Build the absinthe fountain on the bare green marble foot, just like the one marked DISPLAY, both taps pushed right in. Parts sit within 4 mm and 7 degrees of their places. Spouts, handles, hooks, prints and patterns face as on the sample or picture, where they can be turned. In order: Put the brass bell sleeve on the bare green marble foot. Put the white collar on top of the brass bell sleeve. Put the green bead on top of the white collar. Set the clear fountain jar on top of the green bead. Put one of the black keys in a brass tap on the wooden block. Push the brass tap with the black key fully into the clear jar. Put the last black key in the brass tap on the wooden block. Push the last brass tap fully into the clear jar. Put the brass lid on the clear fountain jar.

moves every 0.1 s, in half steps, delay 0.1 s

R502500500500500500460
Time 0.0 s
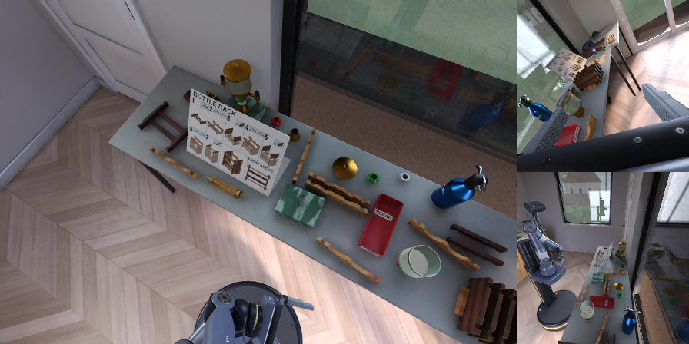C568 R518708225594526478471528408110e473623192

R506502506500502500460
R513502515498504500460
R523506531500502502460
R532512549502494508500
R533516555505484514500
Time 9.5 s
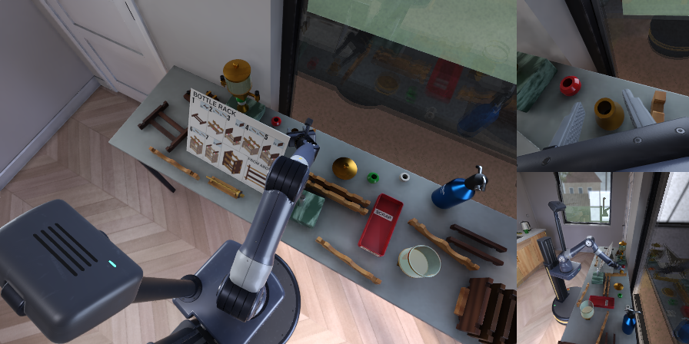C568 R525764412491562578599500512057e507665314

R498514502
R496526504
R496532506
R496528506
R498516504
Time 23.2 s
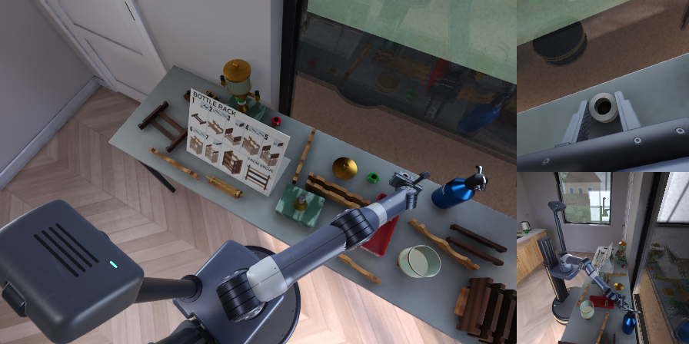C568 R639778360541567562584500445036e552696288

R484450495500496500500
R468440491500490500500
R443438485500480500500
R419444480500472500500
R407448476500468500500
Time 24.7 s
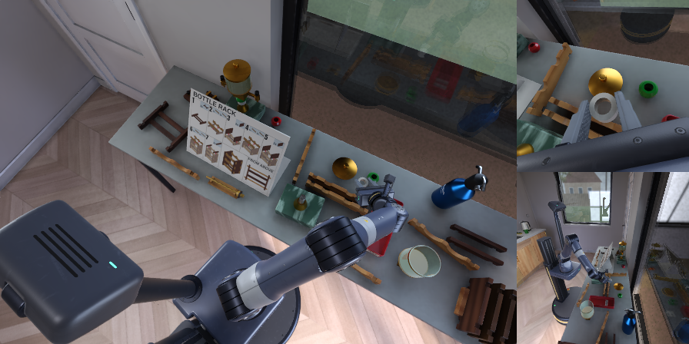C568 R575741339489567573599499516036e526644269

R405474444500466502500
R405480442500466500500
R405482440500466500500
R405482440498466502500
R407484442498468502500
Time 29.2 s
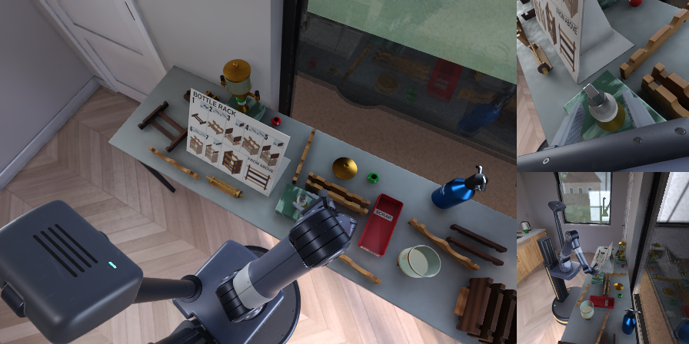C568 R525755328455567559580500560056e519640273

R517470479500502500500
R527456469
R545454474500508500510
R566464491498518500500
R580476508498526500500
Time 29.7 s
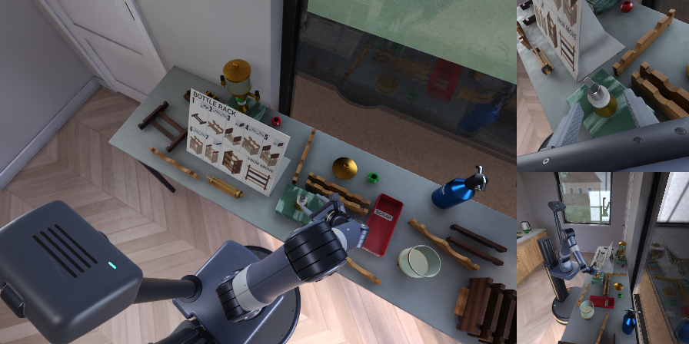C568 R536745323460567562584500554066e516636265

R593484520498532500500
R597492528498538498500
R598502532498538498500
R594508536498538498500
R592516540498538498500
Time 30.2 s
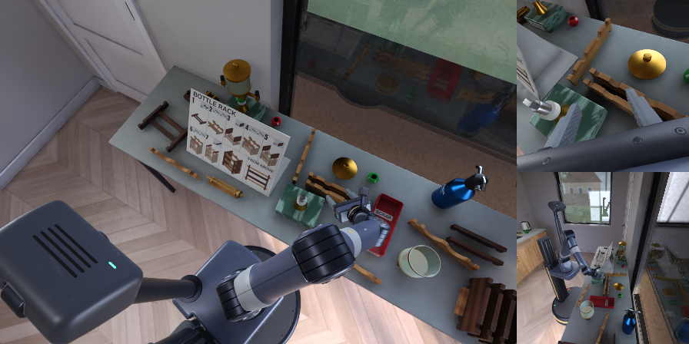C568 R562744331483569570597501523066e522640266

R586524542498536498500
R584530544498538500500
R584536546498538500500
R580538546496538498500
R578542548496538498500
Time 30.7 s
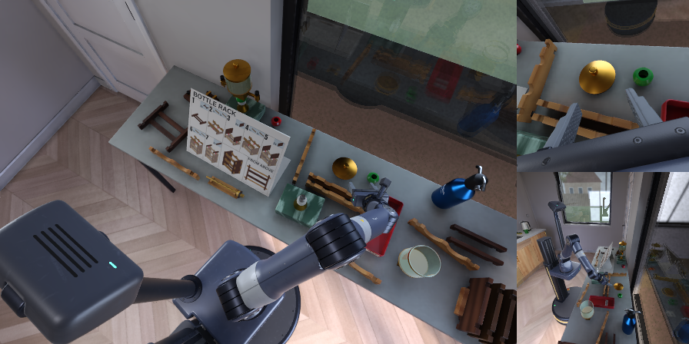C568 R586752343507571570599501489066e530649274

R576544549498538498500
R572548547498534500500
R562552543498528500500
R544550534498520498500
R521540523500510498500
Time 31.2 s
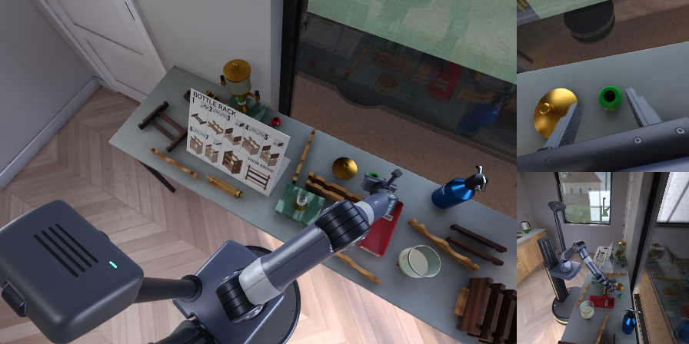C568 R604766355526572564592501462066e538663285

R504522510
R500508502
hold
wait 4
R496498498
hold
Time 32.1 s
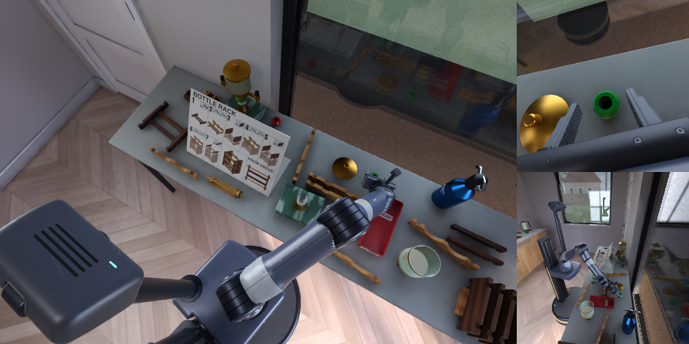C568 R604769356527572564592500461066e539666286

hold
hold
R500506502
R502518506
R504532510
R505538512
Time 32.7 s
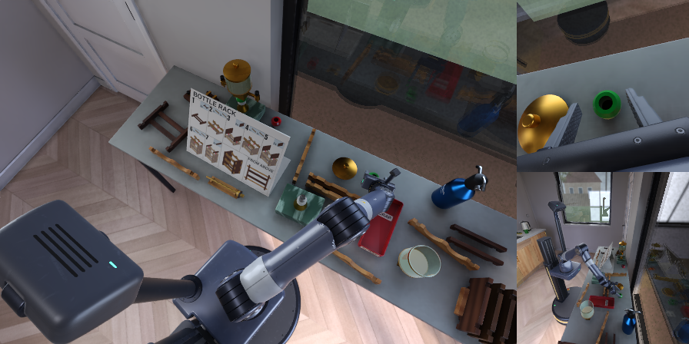C568 R605771357527572564592500461066e540669288

R504530510
R502522506
hold
hold
R498498498
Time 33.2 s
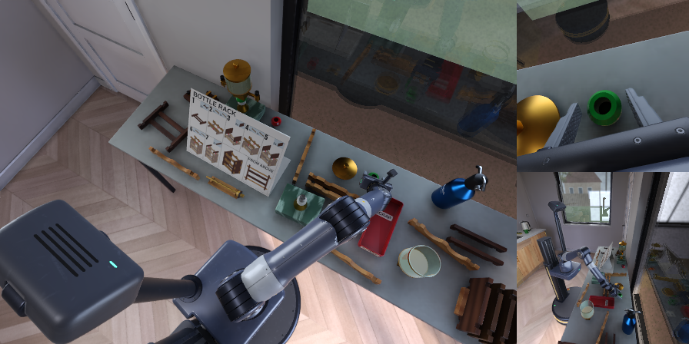C568 R606778360527572564592500461066e542674290

R498500498500500500460
R500500498500500500460
R500498498500500500460
R500498498500500500460
R498498498500500500490
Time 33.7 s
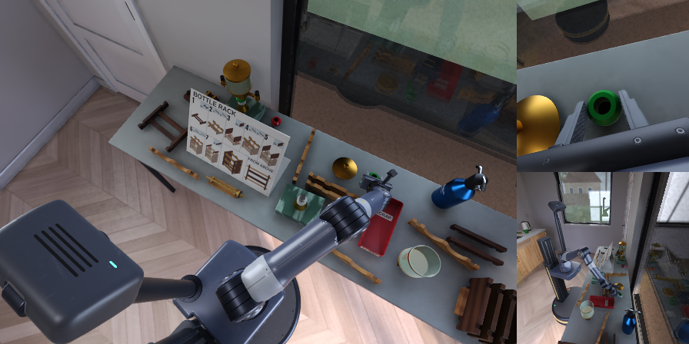C568 R606778360527572564592500461046e542674290

R498498500500500500490
R498498500500500500490
hold
R500498498
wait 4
R498486498
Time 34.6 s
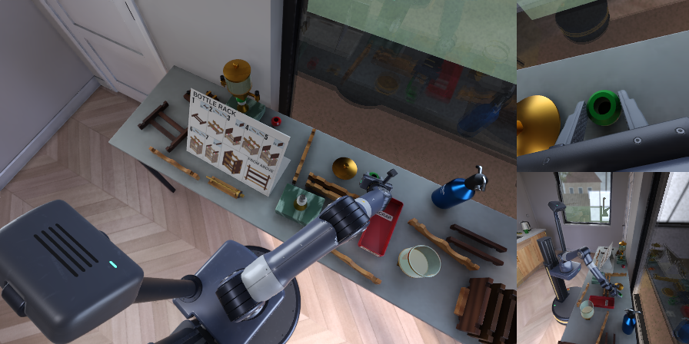C568 R606778360527572564592500461045e542674290

R498472498500502500500
R492456496500506502500
R482450493502510504500
R471454489504518508500
R463462486505526512500
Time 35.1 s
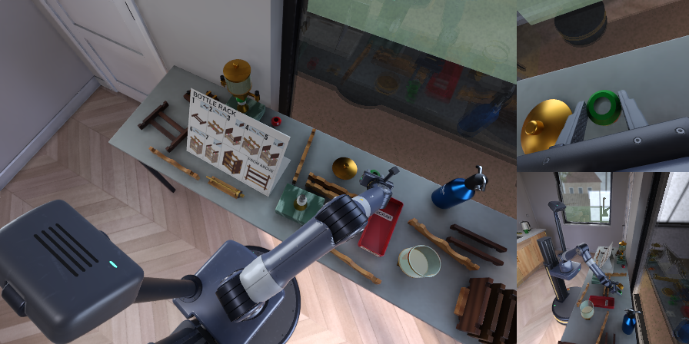C568 R602768358530572563588504453045e537664288

R457468484505530512500
R453470482507532512500
R455474484507530512500
R457474484504526510500
R451472480496520502500
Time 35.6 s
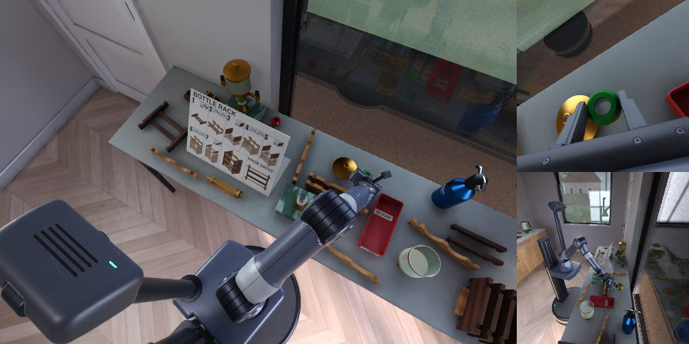C568 R591760354539572557571516431045e526652287

R441466477490512494500
R429458473485506487500
R418452468483504481500
R416450466485508483500
R414450466489512486500
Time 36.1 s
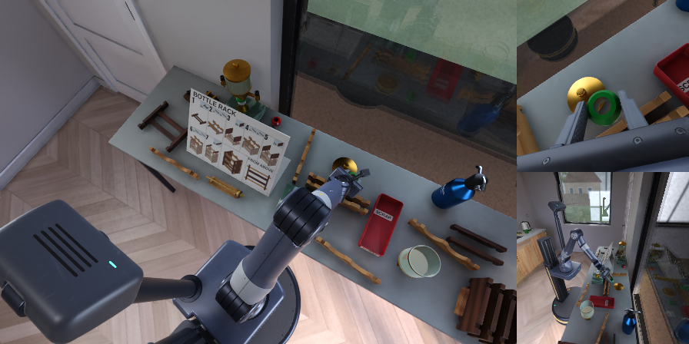C568 R571748348552573544565499424045e507638283

R414452466498520492500
R414452468504530498500
R412454468508532500500
R412456468510532500500
R412458468510530502500
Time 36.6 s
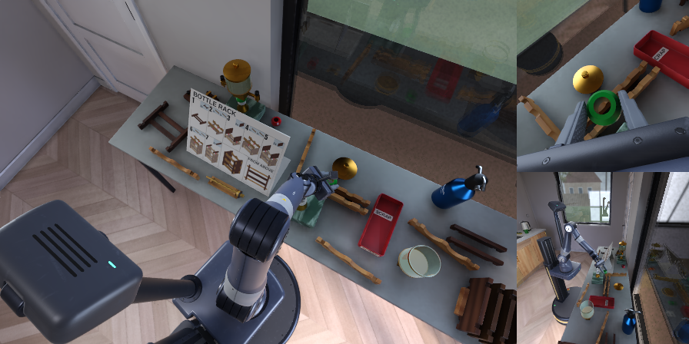C568 R547735339565569532544500410045e487628273

R408464468508528504500
R404472466506528504500
R402482466504526506500
R406498466500524506500
R412510468494522506500
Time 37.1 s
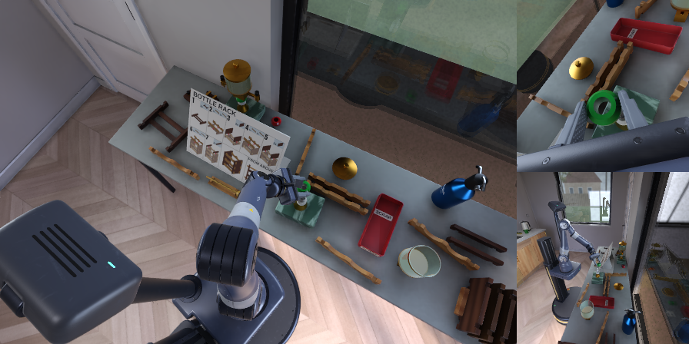C568 R522729330569570519521506402045e475625264

R433518475490516504500
R459522482490510502500
R488520491494506500500
R508514498
R512508499
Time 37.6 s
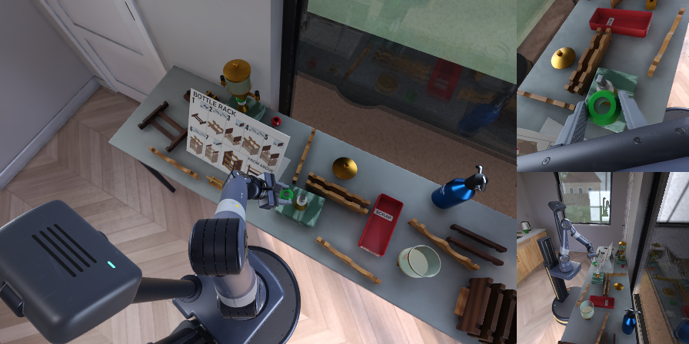C568 R512734326569572508512500401045e473626268

hold
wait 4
R502500500
hold
hold
hold
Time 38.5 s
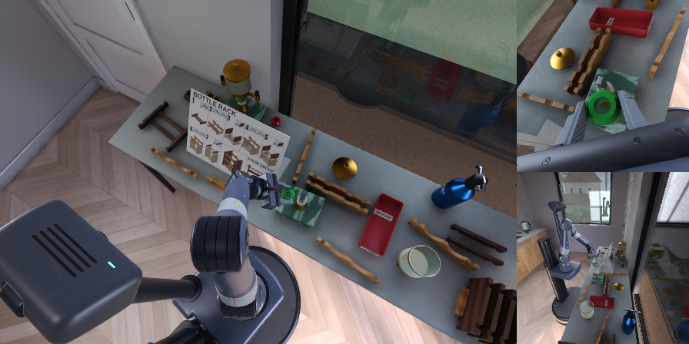C568 R513734326569572508512500401045e473626269

R512500501
R524502503
R540504504
R552506506
R552512508
R544516506500500500500
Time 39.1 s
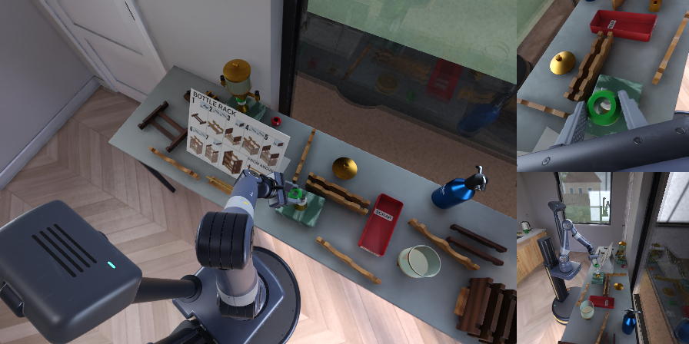C568 R523736328569572508512500401045e477627272

R526522503
R510528500
R502530498
R500530498
R500532498
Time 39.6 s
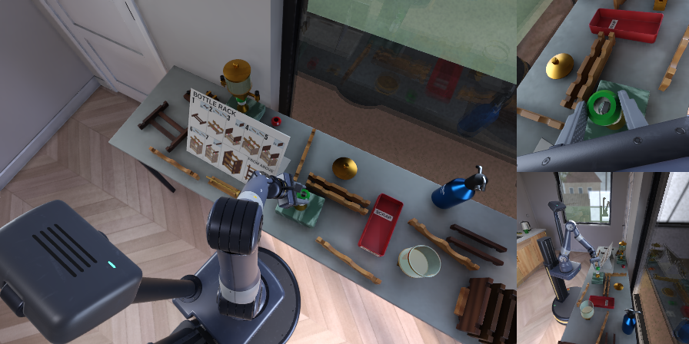C568 R528744328569572508511499401045e479630280

R500534500
R500528500
R500518500
R500510500
hold
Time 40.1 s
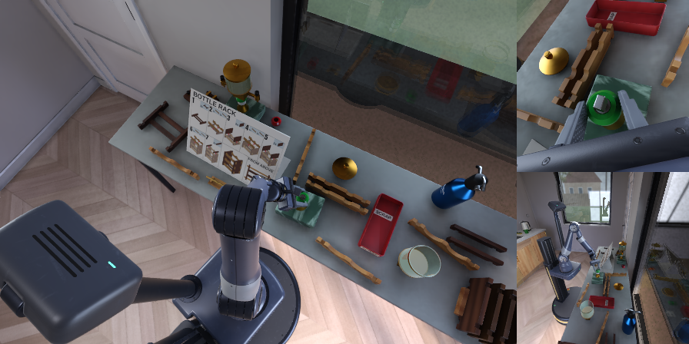C568 R528750328569572508512500401046e481632286

hold
R500504500500500502520
hold
hold
hold
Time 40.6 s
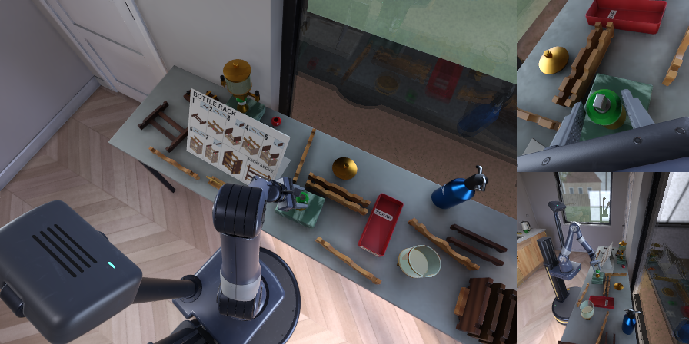C568 R527751328569572508512500401063e481633286

R500496498
R494488498
R484478497
R474462493
R471450489500502500540
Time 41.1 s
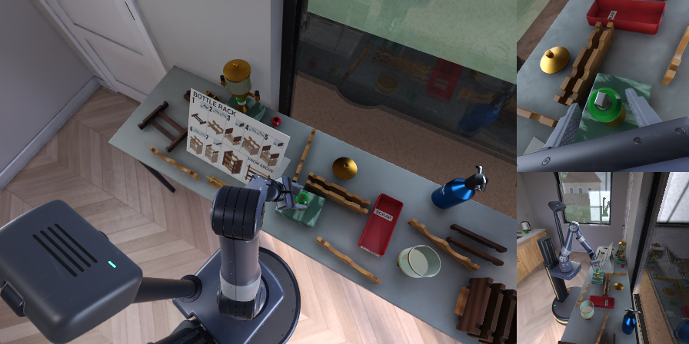C568 R525747328569572508512500401065e478630281

R489452482500504498540
R515462477500506498540
R548470466500508498535
R574472457500512498500
R586474454500514496500
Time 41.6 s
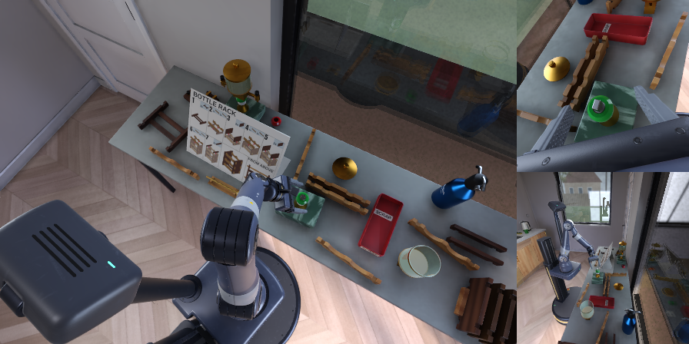C568 R529736322570571504506500400098e479626269

R590474452500514496500
R592474450500514496500
R592476450500512496500
R592478450500514494500
R590482452500514494500
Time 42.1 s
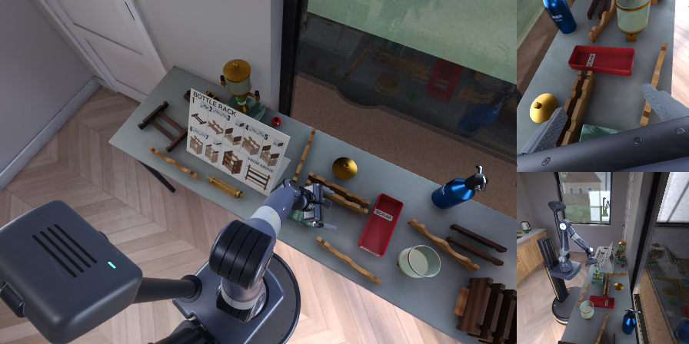C568 R554730308572569495494500400110e484625263

R592488452500514496500
R594492450500514496500
R596496448500514494500
R594500450498514494500
R592506452498514496500
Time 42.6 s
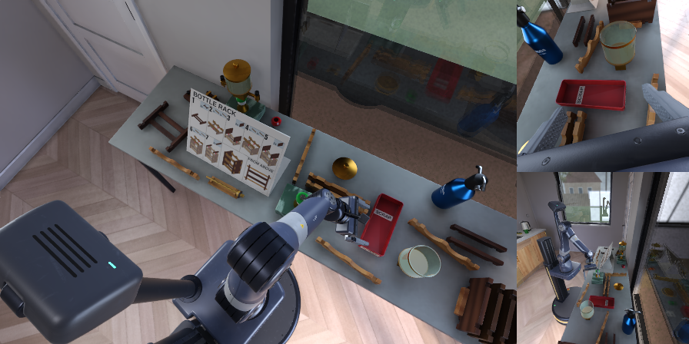C568 R579727294574566485480500402110e495627264

R592510450500514496500
R592512450500514496500
R592514450500514496500
R590516452498514496500
R586520454498512496500
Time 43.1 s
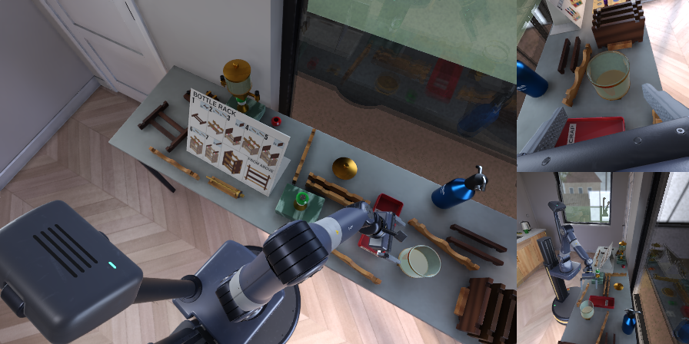C568 R604730280573564475467500405110e512634266

R576528460500510496500
R563536467500508496500
R541534480
R522526491
R506512498
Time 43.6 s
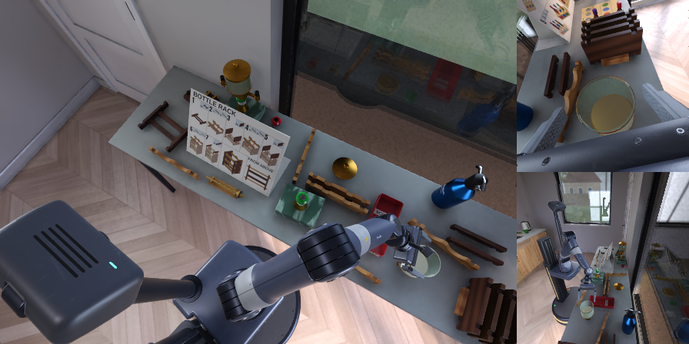C568 R621739272572562469461500408110e525642267

R500504498
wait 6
R498500500
hold
hold
R498498498
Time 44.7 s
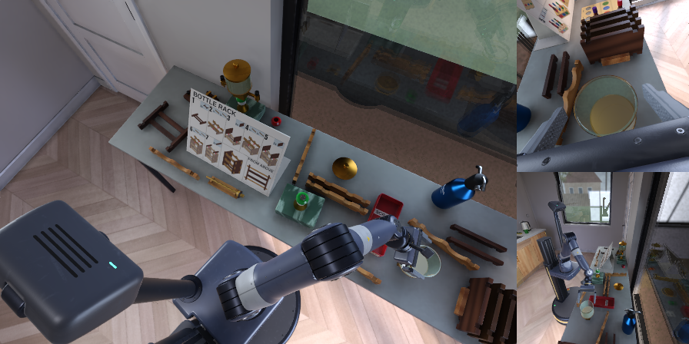C568 R621740272572562469461500408110e525642267

R500502498
R504512498
R510524498
R512536495
R512542493
R514540493
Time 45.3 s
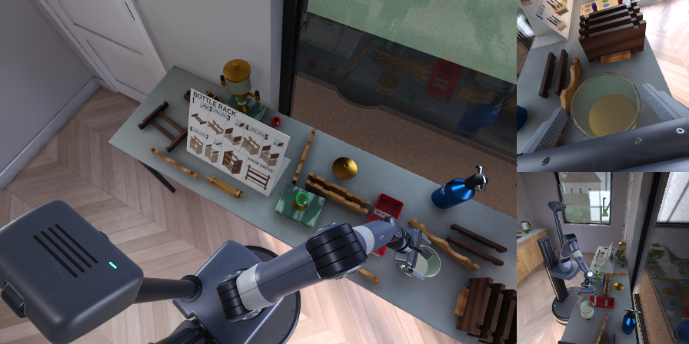C568 R623746271572562469461500408110e530647268

R512532493
R508526496
R504516498
hold
hold
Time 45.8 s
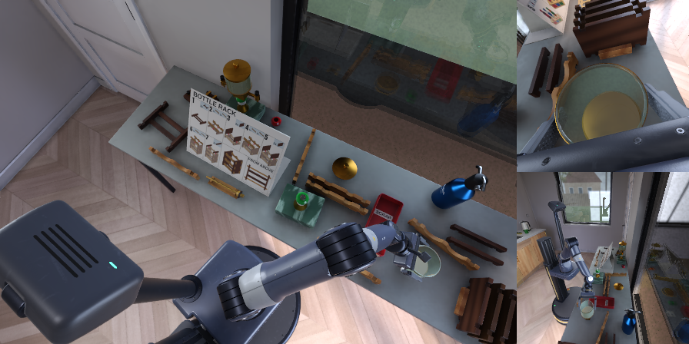C568 R626754270572562469461500408110e535651269

R498498498500500500460
R498498498500500500460
R498498498500500498460
R500498498500500498490
R500500500500500500490
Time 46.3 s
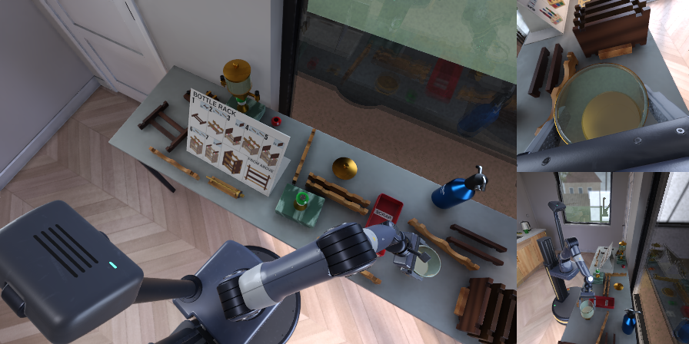C568 R626753270573562469461500408101e535651269

R500500500500500500490
hold
hold
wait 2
R500486498
R498470498
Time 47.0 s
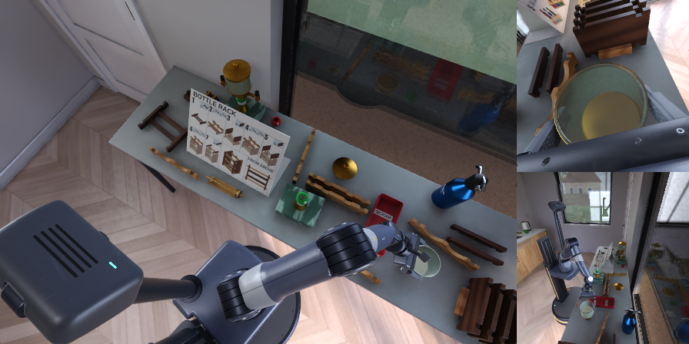C568 R626753270572562469461500408101e534650269

R498444498
R494424498
R490406498
R486398497500498500500
R484396495500496500500
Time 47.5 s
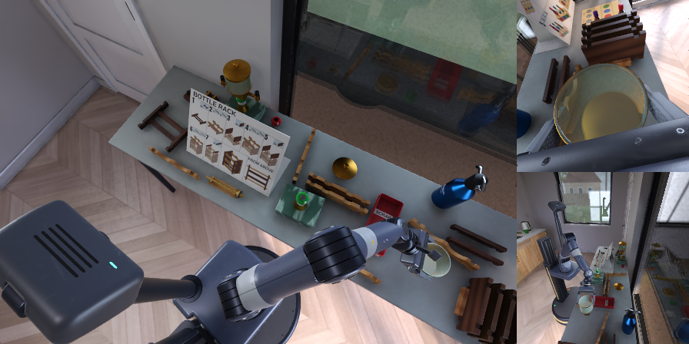C568 R623729269572562470462500408101e523640264

R482396495
R482394495500498498500
R484396495500496498500
R486402495
R488414497
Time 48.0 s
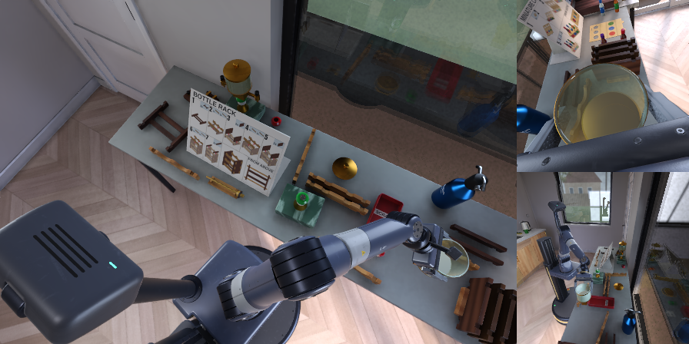C568 R619705268573562472464500407101e506630258

R490436498500498500500
R494462498
R498480498
hold
hold
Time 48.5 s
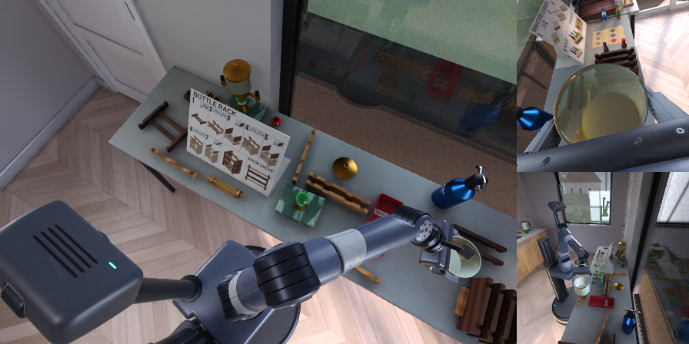C568 R618695268574562472465500406101e501628256

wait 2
R498498498
B499504500
B497511500
R496496500500500498500 B496519500
B494526500
B492533500
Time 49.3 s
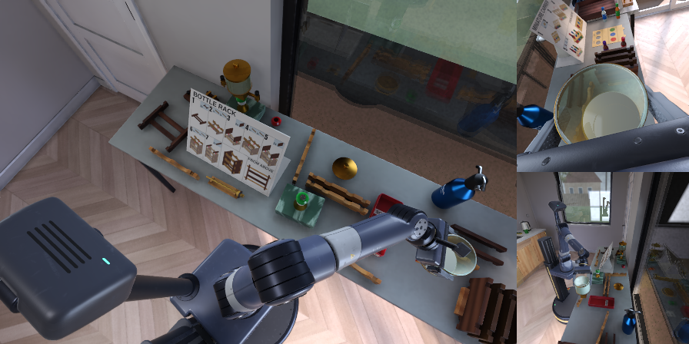C568 R613695271574562472465500406101e495628260

R496498500 B491540500
B490546500
B488552500
B487557501
B486561501
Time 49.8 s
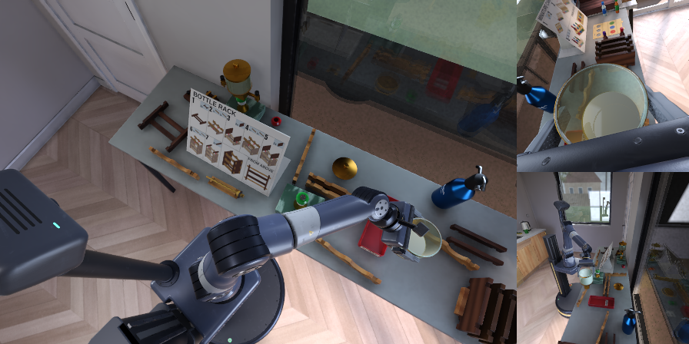C568 R591696284574562472465500406101e471628273

B485563500
B484566500
B485567500
B484570500
B484570500
